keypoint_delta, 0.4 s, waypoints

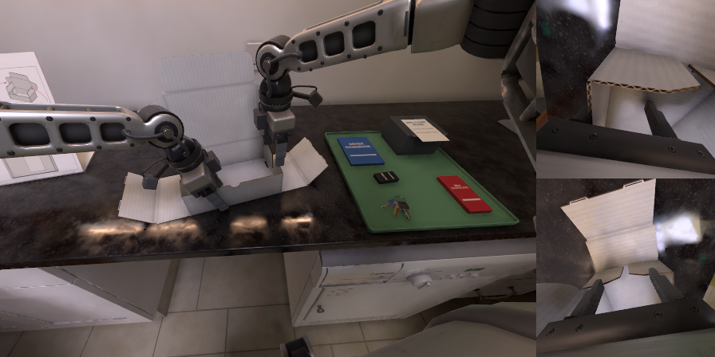R 14 312 407, -1 100 3, 32 3 -95, 79. L -119 377 317, 31 95 9, -32 2 95, 69. Base. Head -15 46. Camera 394, 0 71 70, 100 0 0

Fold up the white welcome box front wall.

R490522498500503498503497490 L499518507501505492502495483 B500500500 E501500
